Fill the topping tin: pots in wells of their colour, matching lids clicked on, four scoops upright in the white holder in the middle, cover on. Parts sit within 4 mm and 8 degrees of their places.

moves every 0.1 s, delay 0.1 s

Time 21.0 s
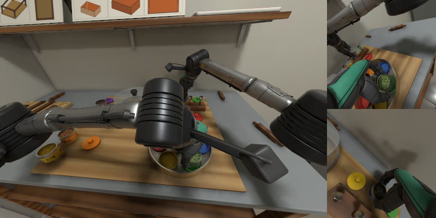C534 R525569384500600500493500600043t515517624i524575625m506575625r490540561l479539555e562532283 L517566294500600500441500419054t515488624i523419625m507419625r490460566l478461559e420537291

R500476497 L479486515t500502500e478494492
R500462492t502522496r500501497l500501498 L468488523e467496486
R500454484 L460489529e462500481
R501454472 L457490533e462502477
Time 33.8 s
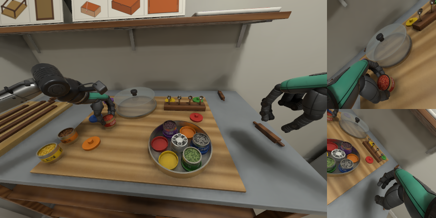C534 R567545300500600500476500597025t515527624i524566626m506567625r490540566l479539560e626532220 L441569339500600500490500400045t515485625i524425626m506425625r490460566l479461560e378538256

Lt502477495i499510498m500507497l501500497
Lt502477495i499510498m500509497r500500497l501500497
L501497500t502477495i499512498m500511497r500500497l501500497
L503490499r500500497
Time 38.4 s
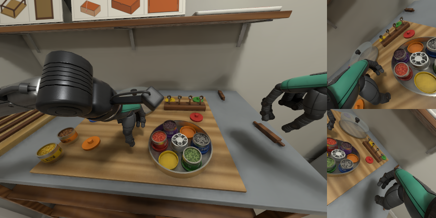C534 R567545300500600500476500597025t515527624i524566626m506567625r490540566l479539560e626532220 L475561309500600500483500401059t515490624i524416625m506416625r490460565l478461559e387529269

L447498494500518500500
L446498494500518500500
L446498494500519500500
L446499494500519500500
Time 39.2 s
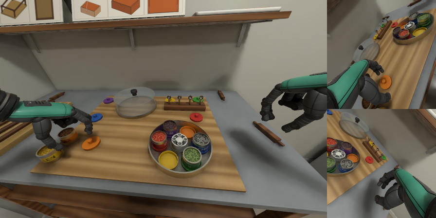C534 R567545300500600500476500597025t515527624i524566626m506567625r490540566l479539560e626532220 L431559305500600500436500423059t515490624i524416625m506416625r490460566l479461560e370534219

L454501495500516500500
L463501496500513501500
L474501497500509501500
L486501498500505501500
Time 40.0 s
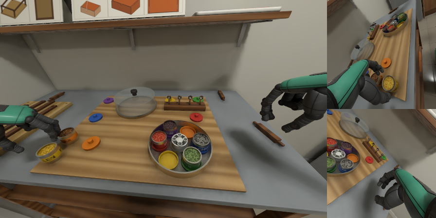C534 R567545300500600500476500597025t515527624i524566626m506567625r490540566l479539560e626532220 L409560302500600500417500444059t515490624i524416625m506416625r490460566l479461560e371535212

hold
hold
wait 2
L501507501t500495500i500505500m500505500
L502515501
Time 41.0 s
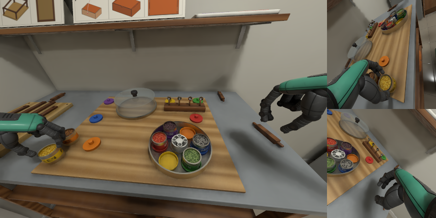C534 R567546301500600500476500597025t515527624i524566626m506567625r490540566l479539560e626532220 L409568303500600500417500444046t515484624i524423625m506423625r490460566l479461560e371537212

L500505500500500500500t500499500i499500500m500501500
Lt501491499i499503499m500503499r500500499l500500499
Lt501482497i499507499m500507498r500500497l500500497
Lt502477495i499511498m500510497l501500497
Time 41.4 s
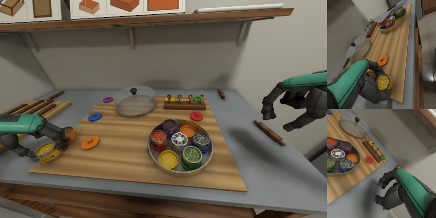C535 R567544300500600500476500597025t515527624i524566626m506567625r490540566l479539560e626531219 L409568302500600500417500444045t515484624i524424625m506424625r490460565l479461559e371535210

Lr500500497
Li499512498m500512497r500500497l501499497
L501496500
L503489499r500500497l500500498
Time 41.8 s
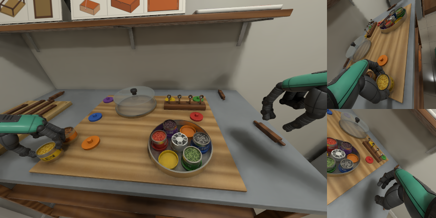C534 R567545300500600500476500597025t515527624i524566626m506567625r490540566l479539560e626531220 L409568302500600500417500444043t515482624i524425625m507424625r490460561l479460555e371535211

L512484499500498500500t501478496r500499497l500500498
L525484498499497500500
L538485498499496500500
L548487497500495500500m499511497r500499498l500499498
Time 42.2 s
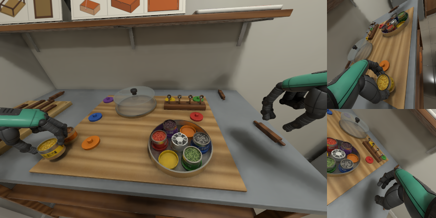C534 R567545300500600500476500597025t515527624i524566626m506567625r490540566l479539560e626531220 L416563302500600499419500442043t515483624i524425625m507425625r490459558l479460553e371535212

L553488497500494500500
L555489497500494500500
L555490497500494499500t502478495r499499499l500499499
L556492496500494499500
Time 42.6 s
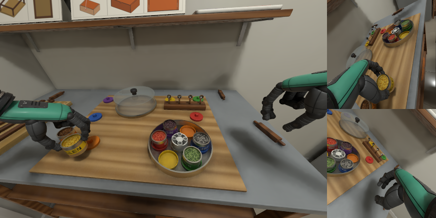C534 R567545300500600500476500597025t515527624i524566626m506567625r490540566l479539560e626531220 L438558300499600500424499435043t514483624i524425625m506425625r490458557l478459551e370533220

L556493496500494499500
L556493496500494500500e509494552
L556493496500494500500e513490556
L556494496500494499500e522488558
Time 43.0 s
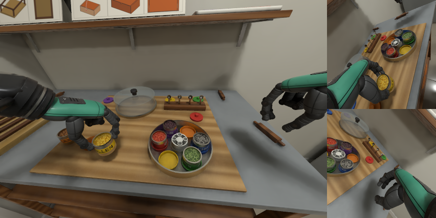C534 R567545300500600500476500597025t515527624i524566626m506567625r490540566l479539560e626532220 L464556299499600500431499428043t514483624i524425625m506425625r490458556l478458551e374531245

L556496497500494499500e528488559
L556497497500494499500e535487558
L555498497500494500500e540484554
L552500496500495500500
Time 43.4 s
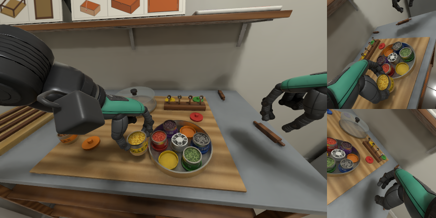C534 R567545300500600500476500597025t515527624i524566626m506567625r490540566l479539560e626531219 L484554297500600499436499423043t514483624i524425625m506425625r490458556l478458551e384526263

L544502496500496499500
L532506497500496499500
L518507498
L507504499
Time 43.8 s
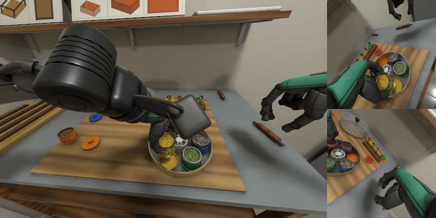C534 R567545300500600500476500597025t515527624i524566626m506567625r490540566l479539560e626532220 L501556296500600499441499419043t514483624i524425625m506425625r490458556l478458551e400522280

hold
L499499500501500500500
hold
hold
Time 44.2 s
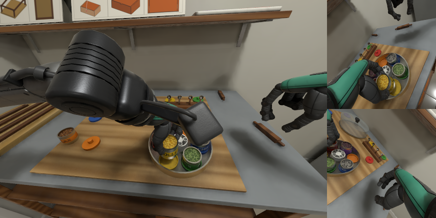C534 R567545300500600500476500597025t515527624i524566626m506567625r490540566l479539560e626532220 L502557296500600500441500419043t514483624i524425625m506425625r490458556l478458551e402522281

L499506499
L499514498
L499519498
L499519499
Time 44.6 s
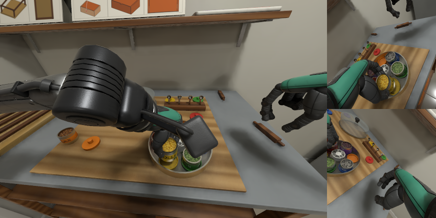C534 R567545300500600500476500597025t515527624i524566626m506567625r490540566l479539560e626532220 L501561295500600500441500419043t514483624i524425625m506425625r490458556l478458551e401525281

L499517499
L499515499
L500511500e499500499
L500507500t502483497i499508499m500508498r500499500e500498499
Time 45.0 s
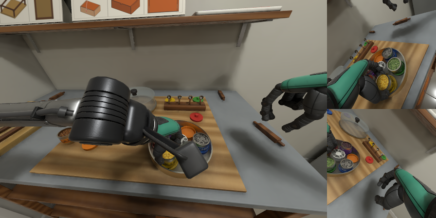C534 R567545300500600500476500597025t515527624i524566626m506567625r490540566l479539560e626532220 L501567295500600500441500419043t515483624i524425625m506425625r490458556l478458551e400527281

Lt500494500i500503500m500503500r500499500
L499500500t500501500i500499500m500499500r500501500
Lt500501500i500499500m500499500r500501500
L500500500t500502500i500498500m500498500
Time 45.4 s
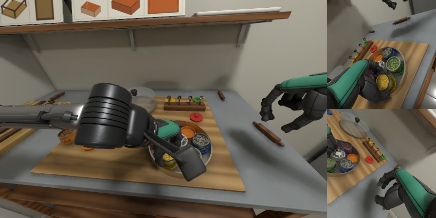C534 R567545300500600500476500597025t515527624i524566626m506567625r490540566l479539560e626532220 L501569295500600500441500419047t515485624i524423625m506423625r490458556l478458551e400527281

Lt500502500i500498500m500498500
Lt500504500i500496500m500496500r500500501l500501501
Lt500503500r500502503
L500498500t500501500r500501506l501502505
L499491500i499499500l501501504
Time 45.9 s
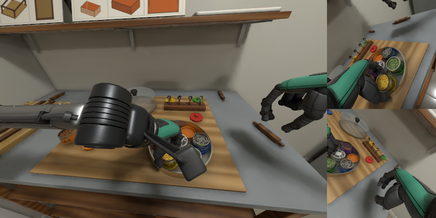C534 R567545300500600500476500597025t515527624i524566626m506567625r490540566l479539560e626532220 L501568295500600500441500419054t515488625i524419625m506419625r490460559l478460553e400527281

L496484500500499500500t500502500i499497500m500498500r500500503l501502504
L485482503500498500500m500497500r500500502l501501503
L472483506500497500500i500497500r500500502
L459487510500495500500r500500502l500500502
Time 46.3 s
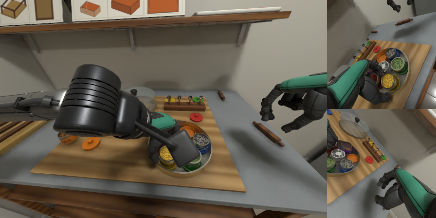C534 R567545300500600500476500597025t515527624i524566626m506567625r490540566l479539560e626532220 L497563297500600500443500418058t515490625i523417625m506417625r490460563l479461557e398525279

L450491512500494500500r500500502
L446495513500494501500r500500502l500500501
L445496514500494501500l500500501
L445497514500494500500
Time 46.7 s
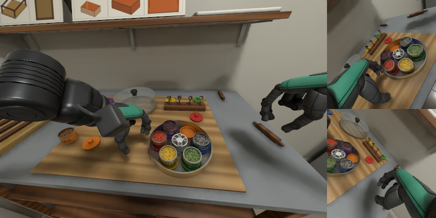C534 R567545300500600500476500597025t515527624i524566626m506567625r490540566l479539560e626532220 L474559303500600500451500413059t515490625i524416625m506416625r490460566l479461559e380529259

L445499513499494500500
L445500513500494501500
L445500514500494501500
L445501514500494500500
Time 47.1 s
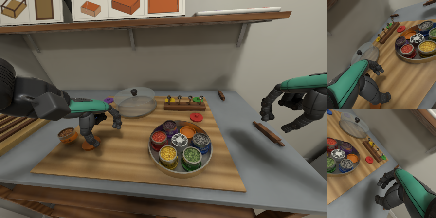C534 R567545300500600500476500597025t515527624i524566626m506567625r490540566l479539560e626532220 L454559308500600500457500410059t515490625i524416625m506416625r490460566l478461559e374532244

L445501514500494500500
L445501513500494501500e495505471
L445502513500494501500e498505477
L447502513500494501500e498505479
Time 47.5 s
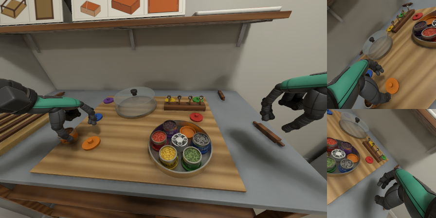C534 R567545300500600500476500597025t515527624i524566626m506567625r490540566l479539560e626531220 L431559314500600500465500406059t515490625i524416625m506416625r490460566l478461559e370533229

L451502512500494500500e499503484
L461502509500496500500
L473501507501497501500
L486501504
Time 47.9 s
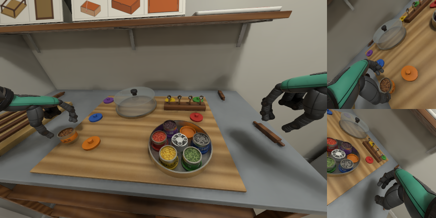C534 R567545300500600500476500597025t515527624i524566626m506567625r490540566l479539560e626532220 L412560319500600500472500404059t515490625i524416625m506416625r490460566l478461559e370535222

L495500501
hold
hold
L502507501t500497500i500502500m500503500
L503515501t500495500i500505500m500505500
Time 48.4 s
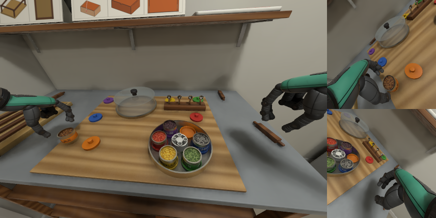C534 R567545300500600500476500597025t515527624i524566626m506567625r490540566l479539560e626532220 L411561320500600500473500404059t515490625i524416625m506416625r490460566l478461559e370535221

L502518501m500505500
L501516501t500496500i500505500m500505500
L501512501500500499500t500496500i500505500m500505500
L501508500t500496500i500505500m500505500
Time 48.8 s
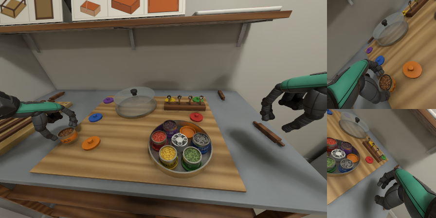C534 R567545300500600500476500597025t515527624i524566626m506567625r490540566l479539560e626532220 L411568320500600500472500404048t515485625i524422626m506422625r490460566l478461559e370535220

L500504499t500501500i500505500m500505500
L500502499t501496499i500502499m500502499
Lt501486498i499505499m500505498r500500498l501499498
Lt502477496i499508499m500507498r500500497
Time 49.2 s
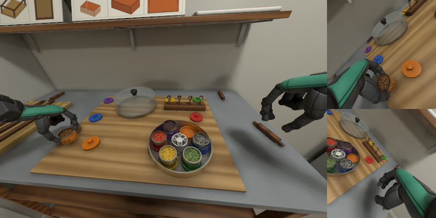C534 R567545300500600500476500597025t515527624i524566626m506567625r490540566l479539560e626532220 L411569320500600500472500404045t515485624i524425625m506425625r490460566l478461559e370535220

Lt502477496i499509499m500509498l501499497
L500499500t502477495i499511498m500510497r500500497
L501497500i499512498m500511497r500500497l500500498
L503491500l500500498
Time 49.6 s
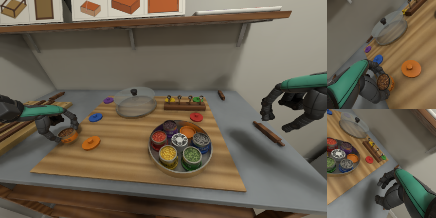C534 R567545300500600500476500597025t515527624i524566626m506567625r490540566l479539560e626532220 L411569320500600500472500404043t515483624i524424625m506425625r490459562l479460556e370535220

L508484501r500500497l500500498
L521481501
L535481502r500499497l500499498
L548484502
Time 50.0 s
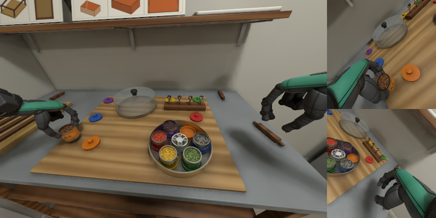C534 R567545300500600500476500597025t515527624i524566626m506567625r490540566l479539560e626532220 L416564320501600500473500404043t515482624i524424625m506425625r490460559l479460554e370534223

L555486502
L557489502r500499498l500499498
L557491503
L558492503499500500500e515491550
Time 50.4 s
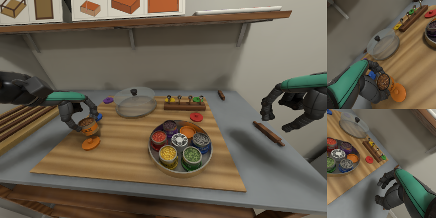C534 R567545300500600500476500597025t515527624i524566626m506567625r490540566l479539560e626532220 L440558321500600500473500404043t515482624i524424625m506425625r490458557l478459551e373532243

L558493502
L557493502
L558495502
L558496502
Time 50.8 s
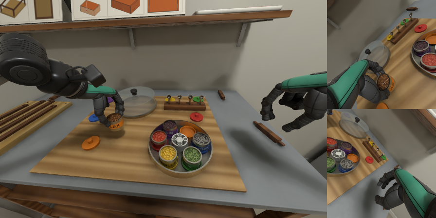C534 R567545300500600500476500597025t515527624i524566626m506567625r490540566l479539560e626532220 L464555321500600499473499404043t515482624i524424625m506425625r490458556l478458551e384528264

L558496502e539487543
L558497502e543485539
L558497502
L558499502
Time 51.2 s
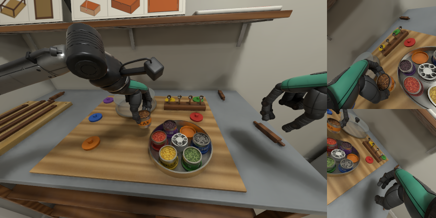C534 R567545300500600500476500597025t515527624i524566626m506567625r490540566l479539560e626532220 L488554322499600499473499404043t515482624i524424625m506425625r490458556l478458551e401523281

L557500502
L556502502e550492522
L551503502
L539505501
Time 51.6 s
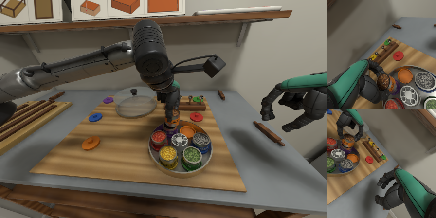C534 R567545300500600500476500597025t515527624i524566626m506567625r490540566l479539560e626531220 L511555323499600499473499404043t515482624i524424625m506425625r490458556l478458551e422520290

L526508501
L512506501
hold
hold
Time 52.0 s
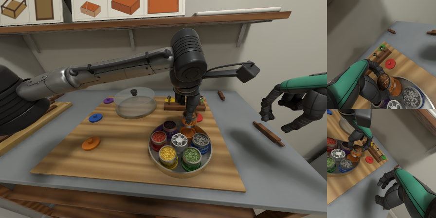C534 R567545300500600500476500597025t515527624i524566626m506567625r490540566l479539560e626532220 L521557323500600500473500404043t515482624i524424625m506425625r490458556l478458551e429521292

L500499500
hold
L500501500
L499506498
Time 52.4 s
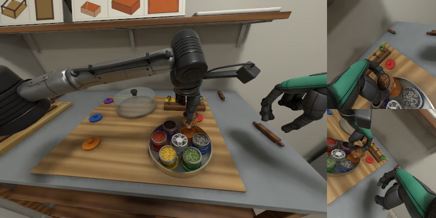C534 R567545300500600500476500597025t515527624i524566626m506567625r490540566l479539560e626532220 L521557323500600500473500404043t515482624i524424625m506425625r490458556l478458551e429521292

L498512497
L499517497
L499518497
L499517498
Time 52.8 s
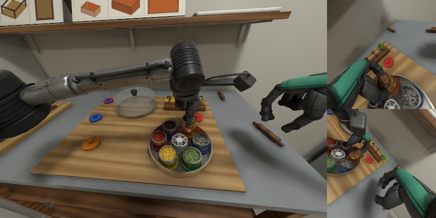C534 R567545300500600500476500597025t515527624i524566626m506567625r490540566l479539560e626532220 L521563322500600500473500404043t515482624i524424625m506425625r490458556l478458551e428524293

L499514499e498502500
L500510500
L500506500t501484497i498509498m500508498r500499500
Lt500494500i499503500m500503500
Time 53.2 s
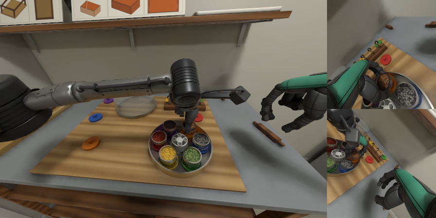C534 R567545300500600500476500597025t515527624i524566626m506567625r490540566l479539560e626532220 L521568322500600500473500404043t515482624i524424625m506425625r490458556l478458551e427525293

L500499499t500501500i500499500m500499500r500501500
Li501498500m500498500r500501500
Lt500501500i500498500m500498500
Lt500502500i500498500m500498500
Lt500504500i500496500m500496500
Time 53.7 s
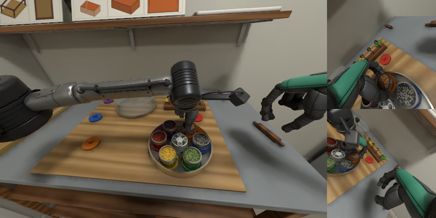C534 R567545300500600500476500597025t515527624i524566626m506567625r490540566l479539560e626532220 L521568322500600500473500404048t515485624i524422625m506422625r490458556l478458551e427525293

Li500497500m500497500
R499500501 L499498500t500501500r500500503l500501504
R495503507 L499491500m500499500r500501503l500501503
R490506514500502500500 L496483501t500496500i499503500m500503500r500501509l501502508
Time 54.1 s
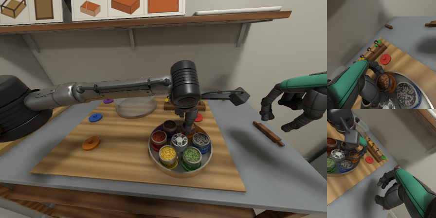C534 R567545301500600500476500597025t515527624i524566626m506567625r490540566l479539560e626532220 L520568322500600500473500404054t515488624i524419625m506420625r490459558l478459553e427525293

R482510523500503500500 L484480505t500491500i500509500m500509500
R477514531500503500500e491501537 L470482508500501500500t500488500i500512500m500512500
R472516536500504500500 L456484511500503500500t500489500i500511500m500510500
R471516537500504500500 L448486513500503500500t501495499i499503499m500502499e455501481
